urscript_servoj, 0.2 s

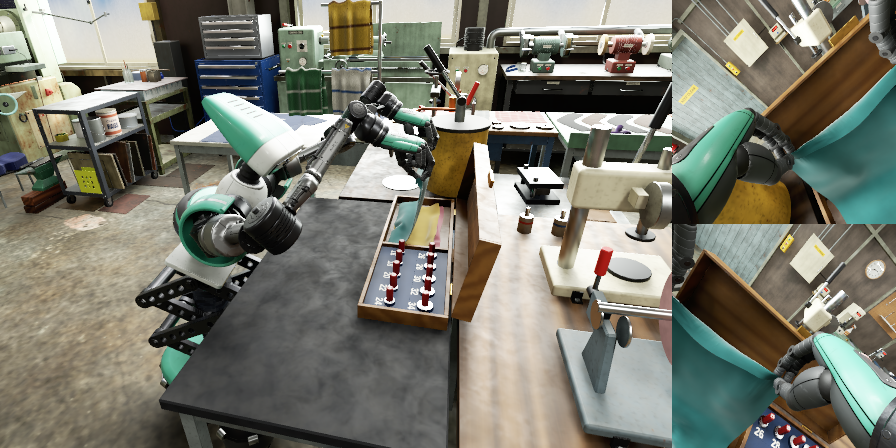R joints 144 37 -75 93 66 -88 51, 658 -117 205, 33 -4 -94, 94 2 33, 0, tips 17 43 122, 23 57 124, 6 55 124, -10 43 56, -22 42 51. L joints 134 31 -63 87 64 -86 38, 677 82 204, 32 -3 -95, -92 22 -32, 0, tips 16 -43 123, 23 -56 125, 6 -54 124, -10 -43 56, -22 -42 51. Torso joints 39. Base. Camera 624 -1121 606, -16 87 -47, 99 16 -3
servoj([2.5078, 0.6452, -1.3116, 1.6227, 1.1574, -1.5422, 0.8935]) # right
rq_move(255) # right
set_thumb([0.017, 0.043, 0.122]) # right
set_index([0.023, 0.057, 0.124]) # right
set_middle([0.006, 0.055, 0.124]) # right
set_ring([-0.010, 0.043, 0.056]) # right
set_little([-0.022, 0.042, 0.051]) # right
servoj([2.3317, 0.5415, -1.0944, 1.5136, 1.1150, -1.4999, 0.6600]) # left
rq_move(255) # left
set_thumb([0.016, -0.043, 0.123]) # left
set_index([0.023, -0.056, 0.125]) # left
set_middle([0.006, -0.054, 0.124]) # left
set_ring([-0.010, -0.043, 0.056]) # left
set_little([-0.022, -0.042, 0.051]) # left
set_torso([0.039])
set_base([0.000, 0.000, 0.0000])

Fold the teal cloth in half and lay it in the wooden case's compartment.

servoj([2.4716, 0.6500, -1.3264, 1.6175, 1.1201, -1.4957, 0.8939]) # right
rq_move(254) # right
set_thumb([0.017, 0.050, 0.119]) # right
set_index([0.022, 0.053, 0.122]) # right
set_middle([0.006, 0.051, 0.122]) # right
set_ring([-0.011, 0.042, 0.056]) # right
servoj([2.2983, 0.5401, -1.1138, 1.5078, 1.0789, -1.4469, 0.6602]) # left
set_thumb([0.016, -0.053, 0.119]) # left
set_index([0.022, -0.050, 0.123]) # left
set_middle([0.006, -0.049, 0.122]) # left
set_little([-0.021, -0.041, 0.051]) # left
set_base([0.000, 0.000, -0.0001])
